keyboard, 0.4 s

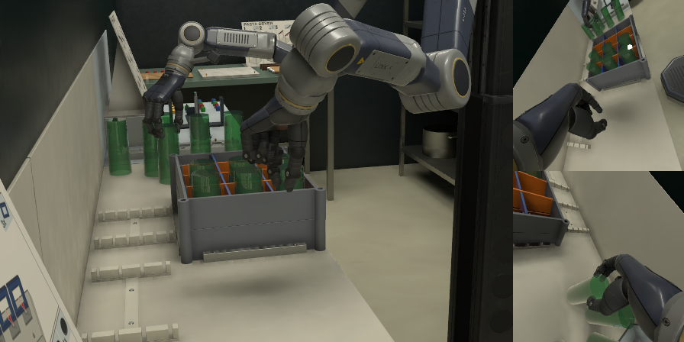R -225 347 1599, 0 100 0, -65 0 -76, 42, tips 15 17 124, 24 73 125, 6 73 125, -10 40 63, -21 39 56. L 28 283 945, 0 100 0, 57 0 -82, 5, tips 15 -32 124, 16 -61 125, 6 -43 74, -10 -40 66, -21 -39 60. Base. Camera 475, -1 27 96, 100 3 0

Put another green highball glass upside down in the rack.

R> r7 x15 thumb 0 1 -1 index 0 -1 0 middle 0 -1 -1 ring 0 0 -3 little 0 1 -3 L> x1
